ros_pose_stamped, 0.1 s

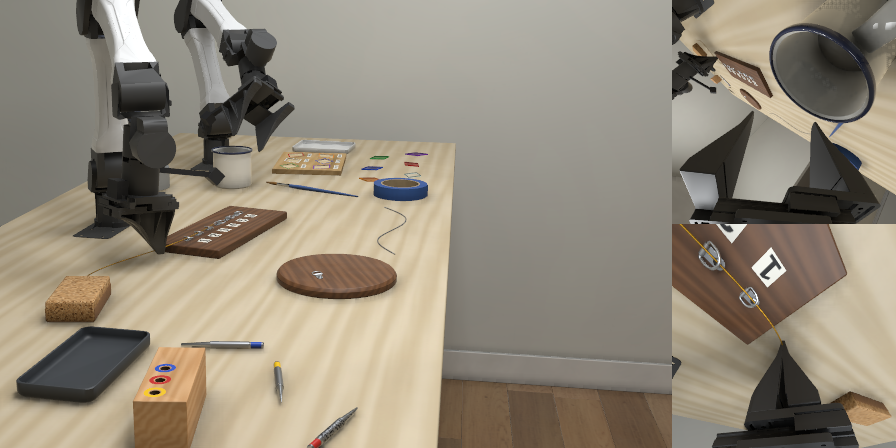R 222 -483 19, -6 -8 -100, 82 -58 0, 0. L 215 37 109, 33 -73 -60, 52 67 -52, 75. Camera 753 -1812 432, -18 95 -26, 98 19 1
right_pose: {position: {x: 0.2215, y: -0.4825, z: 0.0186}, orientation: {x: 0.886, y: 0.460, z: -0.043, w: 0.023}}
right_gripper: {position: 0.0000}
left_pose: {position: {x: 0.2153, y: 0.0366, z: 0.1086}, orientation: {x: 0.190, y: 0.875, z: -0.357, w: 0.266}}
left_gripper: {position: 0.0750}

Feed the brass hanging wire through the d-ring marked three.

right_pose: {position: {x: 0.2226, y: -0.4740, z: 0.0194}, orientation: {x: 0.885, y: 0.463, z: -0.045, w: 0.022}}
left_pose: {position: {x: 0.2153, y: 0.0366, z: 0.1086}, orientation: {x: 0.190, y: 0.875, z: -0.357, w: 0.265}}
